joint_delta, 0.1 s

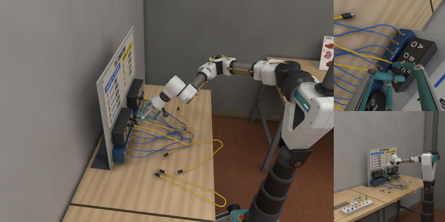R joints 68 51 -78 110 43 -76 69, 700 -257 169, 56 -8 -83, 82 -10 56, 35, tips 0 41 169, 14 8 200, -13 8 200. Torso joints 450. Base. Camera 662 789 1052, -7 -79 -61, -100 7 3

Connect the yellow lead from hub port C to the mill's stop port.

R477573493598480474580499t500500500i500500500m500500500 T499 B500500500
